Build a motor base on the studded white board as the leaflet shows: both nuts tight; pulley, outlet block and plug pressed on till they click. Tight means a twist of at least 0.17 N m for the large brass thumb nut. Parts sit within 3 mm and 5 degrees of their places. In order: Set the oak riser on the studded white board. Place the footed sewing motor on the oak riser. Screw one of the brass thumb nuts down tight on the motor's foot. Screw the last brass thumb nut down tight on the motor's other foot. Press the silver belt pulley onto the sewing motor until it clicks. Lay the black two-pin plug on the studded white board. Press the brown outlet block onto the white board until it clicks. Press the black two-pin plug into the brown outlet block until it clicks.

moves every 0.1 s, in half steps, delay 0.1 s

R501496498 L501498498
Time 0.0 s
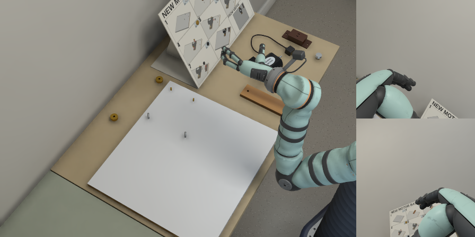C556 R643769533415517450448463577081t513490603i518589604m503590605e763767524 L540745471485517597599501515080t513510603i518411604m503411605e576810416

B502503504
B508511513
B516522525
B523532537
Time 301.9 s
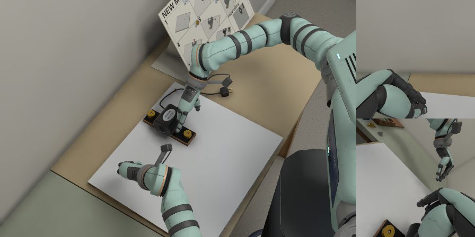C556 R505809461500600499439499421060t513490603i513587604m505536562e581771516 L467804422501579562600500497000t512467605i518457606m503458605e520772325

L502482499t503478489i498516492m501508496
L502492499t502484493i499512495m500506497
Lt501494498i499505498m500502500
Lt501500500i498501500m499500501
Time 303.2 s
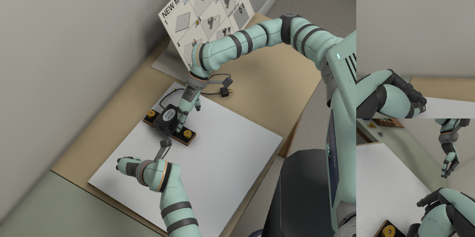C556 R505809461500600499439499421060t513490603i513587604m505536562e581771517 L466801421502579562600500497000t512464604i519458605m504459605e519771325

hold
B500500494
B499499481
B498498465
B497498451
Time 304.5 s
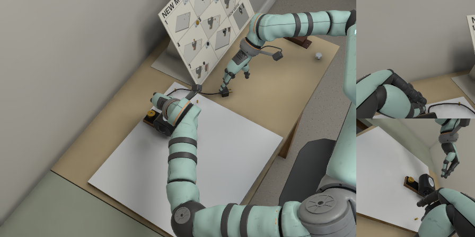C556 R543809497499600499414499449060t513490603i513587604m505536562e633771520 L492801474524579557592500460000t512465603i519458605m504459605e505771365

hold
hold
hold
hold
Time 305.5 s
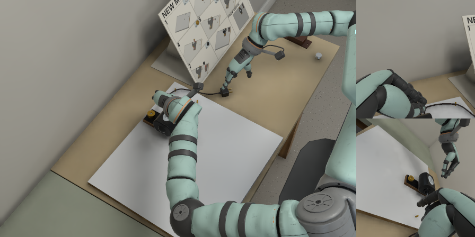C556 R542809497500600499414499449060t513490603i513587604m505536562e634771520 L492801474524579557592500460000t512465603i519458605m504459605e505771365

hold
hold
hold
hold
hold
Li499502499
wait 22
Li500501500
hold
Li500502499
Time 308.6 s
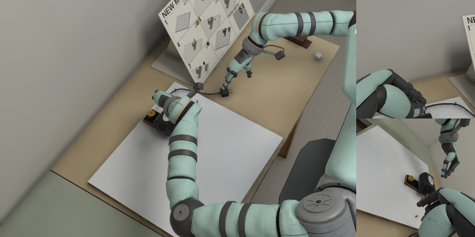C556 R542809497500600499414499449060t513490603i513587604m505536562e634771520 L492801474524579557592500460000t512465603i518458606m504459605e505771365

hold
hold
hold
hold
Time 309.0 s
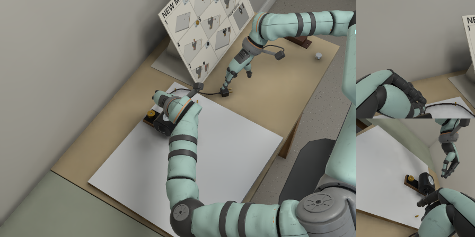C556 R542809497500600499414499449060t513490603i513587604m505536562e634771520 L492801474524579557592500460000t512465604i519458605m504459605e505771365

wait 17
Lt501497500
hold
Li499502499
hold
hold
hold
hold
R513496502502500501500t500508502i500497501 L494498487
R528498508506500505500t500514502i500492501 L488502474502502499500
R547500517510498505500t500516501i500488501 L480504460504504499500
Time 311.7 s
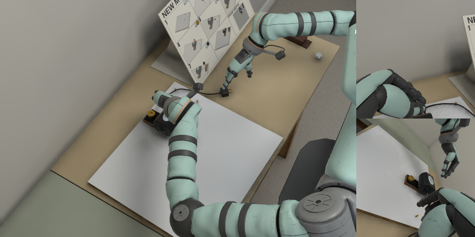C556 R544809498499600501414499449055t513493604i513586605m505536562e637770520 L491802473525579557592500460000t512464604i518457605m504459605e504771363

R566500524514498506500t500512500i500490500 L471508446505504496500
R581502532517498509500t500510500 L465512438507504496500
R593506537521496513500i500494499e605474473 L464516436508506498500
R598508540521496513500t500505500i500491500e607476461 L471522446506506498500t500498499
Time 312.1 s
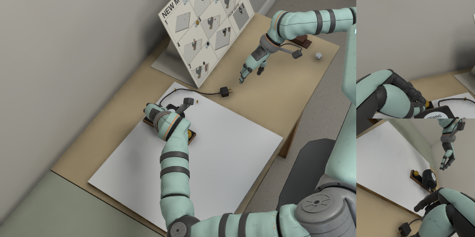C556 R559810505492599512415499447033t513509605i513573606m505536562e657764517 L484805462528576559590500457000t512464604i518457605m504459605e503772350

R599510539520496511500i500495500e605478452 L478532463505504496500
R598512540520496511500t500503500i500495500e599492439 L488540481505504496500
R596512542521498513500t500499500i500499500 L498542494506504498500
R599514543522498512500t500509498i501488498m500500499 L504542501504504499500
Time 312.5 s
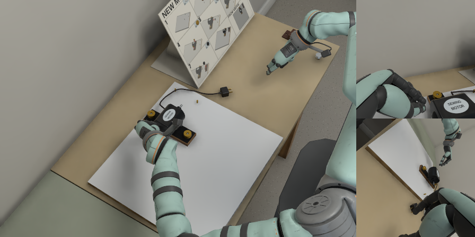C556 R580812515481595526417499445025t513513605i513566606m505536562e680762503 L480812455532572561589500454000t512465604i518458605m504459605e504774345

R598518542522498512500t500501500i500498500m500501500 L505536503i500502500
R598520542521498513500t501510498i501490498m500500499 L502526501502500499500
R598522542521498513500t500498500i500504500m500500501 L502516501502500499500
R596524540521498513500 L502506499i500503499
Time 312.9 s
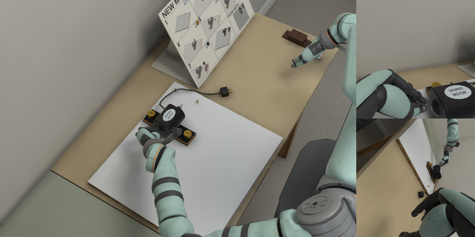C556 R601816525471587540418499443015t513519604i513557605m505537562e694765484 L481820456534571562588500452000t512465604i518457606m504459605e506777347

R593524539521498513500i499506501
R585522533518498511500
R571520527515498508500
R550514520511500507500
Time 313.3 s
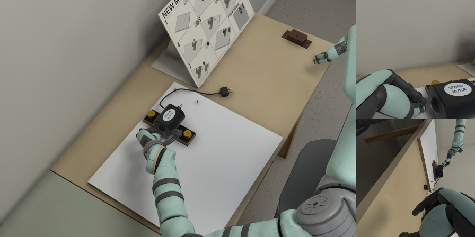C556 R620821534463578551419500441022t513515604i513564605m505537563e697772470 L481821456534571562588500452000t512465604i519458605m504459605e506777347

R533508513506500505500
R516502506
R504498501502500499500
hold
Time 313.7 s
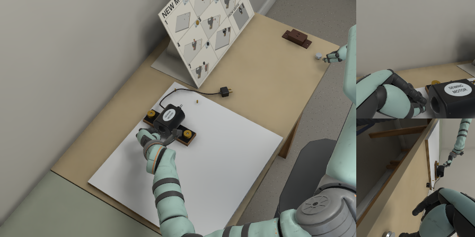C556 R626823537460575553420500440022t513515604i513564605m505537563e696774468 L481821456534571562588500452000t512465604i519458605m504459605e506777347

hold
hold
Li499502499
L500496500
hold
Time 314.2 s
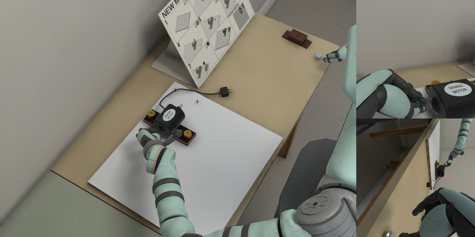C556 R626823537460574554420500441022t513515604i513564605m505537563e696774468 L481821456534571562588500452000t512465604i518458605m504459605e506777347

hold
hold
R499502502
R498506507
R496510514
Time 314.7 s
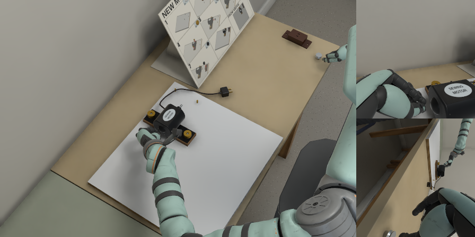C556 R626824538460574554420500441022t513515604i513564605m505537563e696774468 L481820456534571562588500452000t512465604i518458605m504459605e506777347

R493514519
R490518522
R490520522500502500500
R489520520
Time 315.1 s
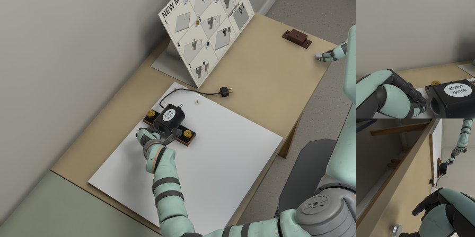C556 R623829543460574554419500441022t513515604i513564605m505537563e692778473 L481821456534571562588500452000t512465604i518458605m504459605e506777348

R489518518
R491516513502500499500
R494512508
R495508506
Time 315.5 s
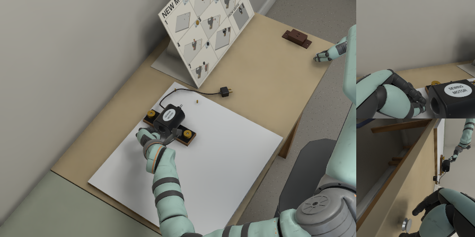C556 R621833546460574554419500441022t513515604i513564605m505537563e689781476 L481821456534571562588500452000t512465604i518458605m504459605e506777347

R497504503
hold
hold
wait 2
Rt500502501i500497500
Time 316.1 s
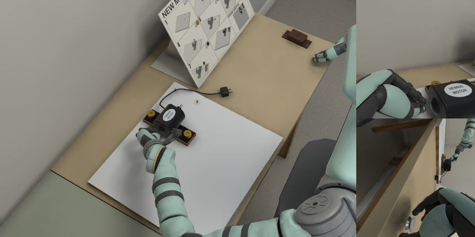C556 R621834547461574554419500441022t513515604i513564605m505537563e688782477 L481821456534571562588500452000t512465604i518458605m504459605e506777347

Rt500505501i500495500
Ri500495500
Rt500505500i500494500
Rt500506500i500494500
Rt500505500i500494500
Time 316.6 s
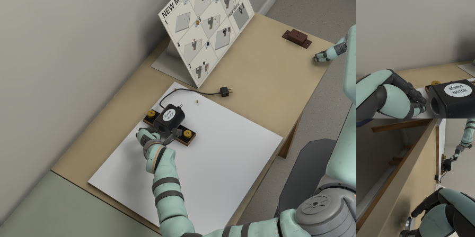C556 R621834547461574554419500441015t513520605i513558606m505537563e688782477 L481821456534571562588500452000t512465604i518458605m504459605e506777347

Rt500505500i501494500
Rt500502500i500497500
Rt500506498i501495498m500500499
Rt500510497i501490497m500500497
